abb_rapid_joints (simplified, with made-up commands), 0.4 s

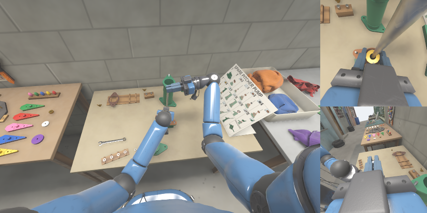R joints 12 32 87 87 -105 -62, 589 -107 327, 1 99 -16, 100 -1 0, 7. L joints -38 18 94 -16 -70 21, 590 -105 118, 68 -19 -71, -28 -96 0, 41. Torso joints 586. Base. Camera 106 -8 786, 63 -7 -78, -11 -99 0
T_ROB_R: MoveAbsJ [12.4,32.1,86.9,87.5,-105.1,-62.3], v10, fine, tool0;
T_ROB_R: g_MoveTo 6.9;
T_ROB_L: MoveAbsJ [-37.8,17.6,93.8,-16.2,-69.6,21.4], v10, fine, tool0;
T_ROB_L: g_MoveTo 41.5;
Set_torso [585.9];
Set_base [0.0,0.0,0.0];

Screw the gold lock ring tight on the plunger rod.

T_ROB_R: MoveAbsJ [12.4,32.3,86.9,87.1,-105.4,-62.5], v10, fine, tool0;
T_ROB_R: g_MoveTo 0.1;
T_ROB_L: MoveAbsJ [-25.4,18.4,92.5,20.1,-70.8,-27.5], v400, fine, tool0;
T_ROB_L: g_MoveTo 35.6;
Set_base [-0.3,-0.2,0.0];
